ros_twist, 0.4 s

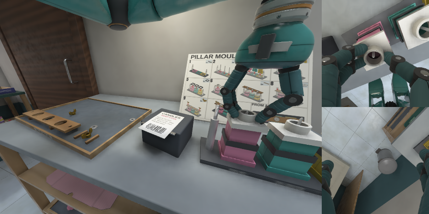R 331 -335 316, 0 0 -100, 42 91 0, 126, tips 0 -75 146, 12 74 147, -12 74 147. L 450 51 128, 2 -1 -100, -16 -99 1, 23, tips 0 20 146, 12 -19 147, -12 -20 147. Base. Head 40 22. Camera 179 60 221, 71 60 -37, 64 -76 0

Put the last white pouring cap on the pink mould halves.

right_twist: {linear: {x: 0.000, y: 0.000, z: 0.000}, angular: {x: 0.00, y: 0.00, z: 0.00}}
right_gripper: {position: 0.126}
right_thumb: {thumb_x: 0.000, thumb_y: 0.000, thumb_z: 0.000}
right_index: {index_x: 0.000, index_y: 0.000, index_z: 0.000}
right_middle: {middle_x: 0.000, middle_y: 0.000, middle_z: 0.000}
left_twist: {linear: {x: 0.001, y: 0.000, z: -0.030}, angular: {x: 0.00, y: 0.00, z: 0.00}}
left_gripper: {position: 0.008}
left_thumb: {thumb_x: 0.000, thumb_y: 0.000, thumb_z: 0.000}
left_index: {index_x: 0.000, index_y: 0.000, index_z: 0.000}
left_middle: {middle_x: 0.000, middle_y: 0.000, middle_z: 0.000}
cmd_vel: {linear: {x: 0.000, y: 0.000}, angular: {z: 0.000}}
head: {pan: 0.00, tilt: 0.00}
